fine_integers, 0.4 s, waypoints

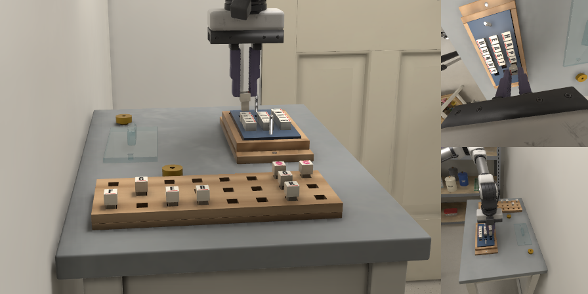R 535 -350 938, 0 0 -100, 93 -36 0, 15. Base. Camera 1052 552 1168, -44 -84 -30, -88 47 0
53477,-35035,93847,25892,17697,-13,1504,0,0,0

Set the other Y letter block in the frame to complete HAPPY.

53551,-35107,91547,25892,17671,-44,1,-63,-9,0
